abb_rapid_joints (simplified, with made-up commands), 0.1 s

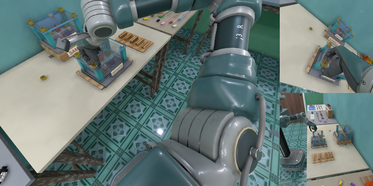R joints 129 56 -122 125 75 -60 63, 496 -145 123, 0 -1 -100, 99 16 0, 30, tips 15 24 125, 23 69 125, 6 69 125, -10 41 63, -22 40 56. Torso joints 526. Base. Head -41 57. Camera 105 -50 454, 41 -36 -84, -65 -76 0
MoveAbsJ [129.2,56.4,-121.7,124.7,75.2,-60.3,62.9], v10, fine, tool0;
g_MoveTo 29.7;
Set_thumb [14.6,24.0,124.9];
Set_index [23.5,68.6,125.0];
Set_middle [5.9,68.8,125.4];
Set_ring [-9.7,41.3,63.3];
Set_little [-21.9,39.5,56.1];
Set_torso [526.3];
Set_base [0.0,0.0,0.0];
Set_head [-40.9,56.8];

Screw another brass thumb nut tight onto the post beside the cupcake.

MoveAbsJ [127.2,61.0,-120.7,120.6,87.8,-50.3,30.7], v200, fine, tool0;
g_MoveTo 29.9;
Set_thumb [14.7,23.8,124.9];
Set_middle [5.8,68.4,125.4];
Set_ring [-9.6,40.9,64.8];
Set_little [-21.5,39.5,57.6];
Set_torso [527.1];
Set_base [0.0,0.1,0.0];
